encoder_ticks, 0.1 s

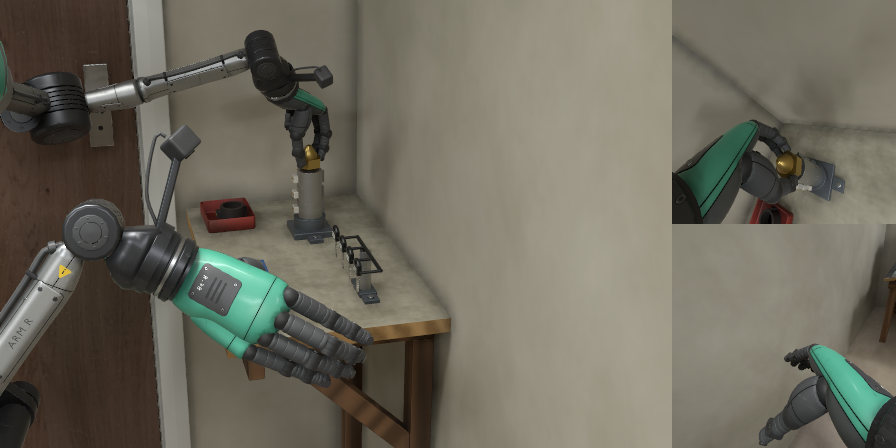R joints 7 23 4 141 11 -82 89, 493 -243 248, 65 50 -57, 58 -81 -6, 96, tips 15 -12 123, 21 106 124, 4 106 125, -13 107 122, -28 104 102. L joints 36 57 -13 81 29 -81 51, 541 569 140, 0 1 -100, -60 -80 -1, 32, tips 15 -24 124, 23 -71 126, 7 -71 125, -10 -43 56, -22 -42 51. Torso joints 270. Base. Camera 431 -1109 692, 9 92 -37, 100 -9 0
2132,2311,2094,3650,2169,1114,3060,96,15,-12,123,21,106,124,4,106,125,-13,107,122,-28,104,102,2457,2701,1904,2972,2375,1124,2626,32,15,-24,124,23,-71,126,7,-71,125,-10,-43,56,-22,-42,51,270,0,0,2048

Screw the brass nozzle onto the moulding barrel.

2133,2311,2094,3648,2169,1114,3060,96,15,-12,123,21,106,124,4,106,125,-13,107,122,-28,104,102,2381,2758,1960,2967,2574,1272,2329,17,17,-48,117,22,-57,122,6,-59,121,-10,-43,56,-21,-42,51,270,0,0,2048
